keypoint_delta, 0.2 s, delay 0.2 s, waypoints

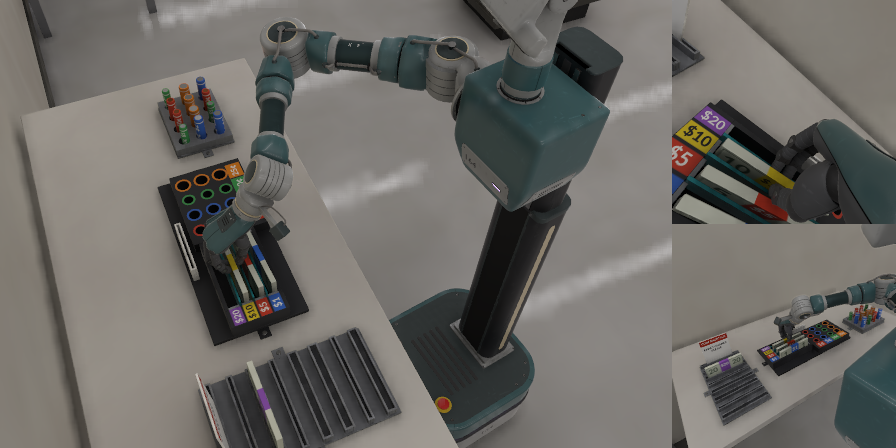R -198 1105 757, 3 100 3, -91 4 -41, 10, tips 15 33 124, 24 58 125, 6 58 126, -10 43 56, -22 42 51. Base. Camera 1179, 1 79 61, 100 -1 0

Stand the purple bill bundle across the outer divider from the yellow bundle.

R510460470510500505490500495t500495500i500507500m500507500r500497505l500498504 B500500500
